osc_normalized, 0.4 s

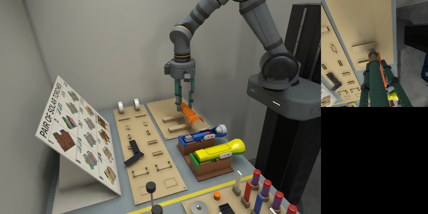R 450 -98 892, -1 0 -100, -86 -51 1, 45. Base. Camera 768 640 1324, -25 -84 -48, -95 31 -6

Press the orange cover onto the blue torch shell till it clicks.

[0.111, 0.372, 0.079, -0.003, -0.008, 0.818, 0.43, 0.000, 0.000, 0.000]
